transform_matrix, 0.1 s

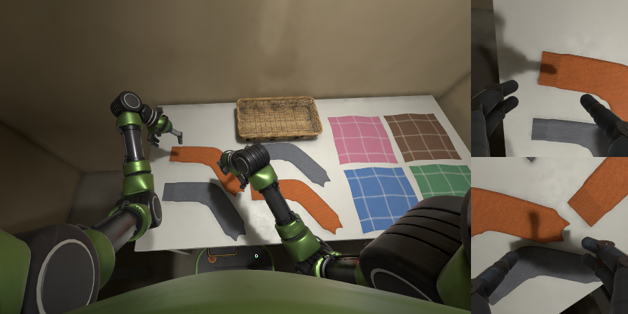R 405 -10 922, 0 0 -100, -65 -76 0, 81, tips 0 -49 146, 12 49 147, -12 49 147. L 575 254 922, 0 0 -100, 0 -100 0, 80, tips 0 49 146, 12 -48 147, -12 -48 147. Base. Head -3 62. Camera 98 -2 1663, 47 -2 -88, -5 -100 0
right matrix: 0.763 -0.646 -0.003 0.405 -0.646 -0.763 -0.001 -0.010 -0.001 0.003 -1.000 0.922; gripper: 0.081; thumb: 0.000 -0.049 0.146; index: 0.012 0.049 0.147; middle: -0.012 0.049 0.147
left matrix: 1.000 -0.002 -0.002 0.575 -0.002 -1.000 0.000 0.254 -0.002 0.000 -1.000 0.922; gripper: 0.080; thumb: 0.000 0.049 0.146; index: 0.012 -0.048 0.147; middle: -0.012 -0.048 0.147
base: 0.000 0.000 0.000
head: -0.052 1.082

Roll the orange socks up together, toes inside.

right matrix: 0.746 -0.666 -0.004 0.409 -0.666 -0.746 -0.002 -0.009 -0.002 0.004 -1.000 0.905; gripper: 0.073; thumb: 0.000 -0.043 0.146; index: 0.012 0.045 0.147; middle: -0.012 0.045 0.147
left matrix: 1.000 -0.020 -0.003 0.577 -0.020 -1.000 -0.001 0.249 -0.003 0.001 -1.000 0.904; gripper: 0.075; thumb: 0.000 0.046 0.146; index: 0.012 -0.046 0.147; middle: -0.012 -0.046 0.147
